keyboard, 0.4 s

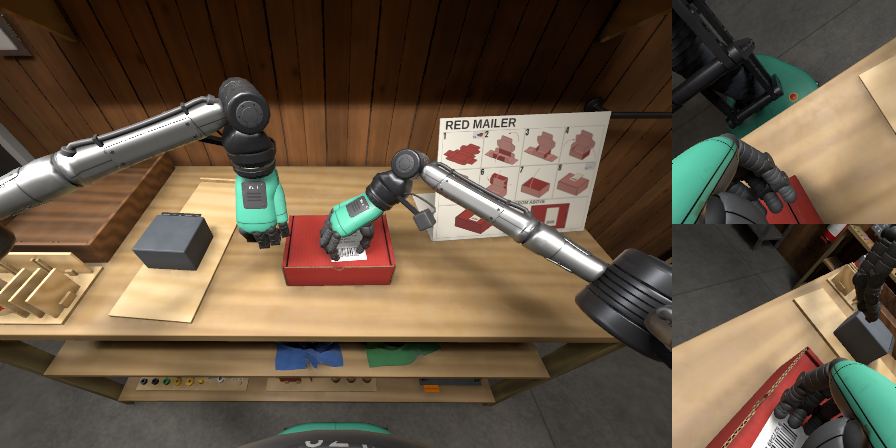R 26 453 348, -3 100 3, -97 -2 -26, 38, tips 15 20 124, 21 74 125, 4 73 125, -13 74 121, -27 76 109. L -138 357 342, -7 85 53, -4 -53 85, 22, tips 15 -28 125, 21 -65 125, 4 -65 125, -13 -66 121, -27 -68 109. Base. Head 0 45. Camera 1403, 0 73 69, 100 0 0

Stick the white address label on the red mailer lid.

R> d38 r45 x1
